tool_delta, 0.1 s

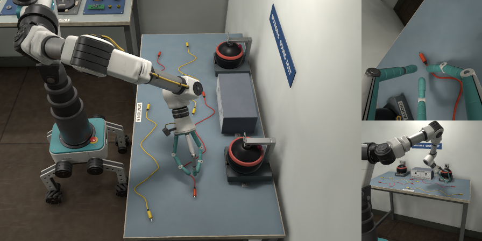R 43 1070 641, 21 71 -67, -21 70 68, 21, tips 0 -17 199, 15 9 199, -15 9 199. Base. Camera 1128, 0 77 63, 100 0 0

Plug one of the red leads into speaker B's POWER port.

R503495526500500500501t500500500i500500500m500500500 B500500500
